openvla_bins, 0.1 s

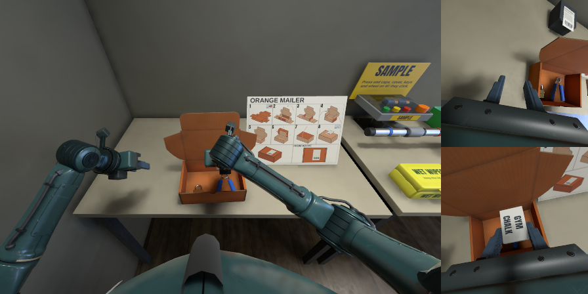R 10 51 593, -1 19 98, 100 -3 2, 49. L -269 68 585, 20 23 95, 97 -17 -16, 40. Base. Head -4 43. Camera 609, 0 -73 -68

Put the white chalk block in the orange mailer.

117 134 138 127 127 127 109 128 128 128 128 128 128 92 128 128 128 128 128
